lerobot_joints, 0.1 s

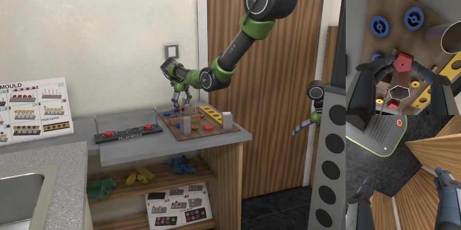R joints -37 -43 129 -4 -108 -2, 180 -160 824, 26 16 -95, 72 62 31, 126, tips 0 -75 146, 12 74 147, -12 74 147. L joints 7 37 61 39 -95 96, 687 231 927, 0 1 -100, 16 -99 -1, 32, tips 0 25 145, 12 -24 147, -12 -25 147. Torso joints 678. Base. Camera -605 881 1384, 86 -39 -33, -43 -90 -6
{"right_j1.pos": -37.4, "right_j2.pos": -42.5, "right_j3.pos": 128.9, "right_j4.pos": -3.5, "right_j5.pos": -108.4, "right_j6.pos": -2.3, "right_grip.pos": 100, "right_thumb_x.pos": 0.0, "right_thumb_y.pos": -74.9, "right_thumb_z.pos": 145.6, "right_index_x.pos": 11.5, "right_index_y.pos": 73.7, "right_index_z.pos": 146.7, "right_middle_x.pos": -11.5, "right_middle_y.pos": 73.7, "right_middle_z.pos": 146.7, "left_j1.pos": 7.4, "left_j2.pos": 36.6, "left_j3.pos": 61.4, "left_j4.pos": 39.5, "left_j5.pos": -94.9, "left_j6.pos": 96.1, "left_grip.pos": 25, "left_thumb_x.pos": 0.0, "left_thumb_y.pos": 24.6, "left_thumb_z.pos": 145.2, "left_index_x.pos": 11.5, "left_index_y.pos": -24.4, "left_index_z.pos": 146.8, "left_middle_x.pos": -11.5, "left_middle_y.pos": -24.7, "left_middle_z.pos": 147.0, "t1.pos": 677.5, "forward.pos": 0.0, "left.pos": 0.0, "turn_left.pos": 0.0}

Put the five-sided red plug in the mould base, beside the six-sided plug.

{"right_j1.pos": -37.3, "right_j2.pos": -42.5, "right_j3.pos": 128.9, "right_j4.pos": -3.6, "right_j5.pos": -108.5, "right_j6.pos": -2.4, "right_grip.pos": 100, "right_thumb_x.pos": 0.0, "right_thumb_y.pos": -74.8, "right_thumb_z.pos": 145.6, "right_index_x.pos": 11.5, "right_index_y.pos": 73.6, "right_index_z.pos": 146.8, "right_middle_x.pos": -11.5, "right_middle_y.pos": 73.6, "right_middle_z.pos": 146.8, "left_j1.pos": 12.8, "left_j2.pos": 35.3, "left_j3.pos": 67.3, "left_j4.pos": 37.5, "left_j5.pos": -97.8, "left_j6.pos": 100.6, "left_grip.pos": 14, "left_thumb_x.pos": 0.0, "left_thumb_y.pos": 14.4, "left_thumb_z.pos": 142.6, "left_index_x.pos": 11.5, "left_index_y.pos": -15.5, "left_index_z.pos": 144.6, "left_middle_x.pos": -11.5, "left_middle_y.pos": -15.6, "left_middle_z.pos": 144.8, "t1.pos": 677.5, "forward.pos": 0.0, "left.pos": 0.0, "turn_left.pos": 0.0}
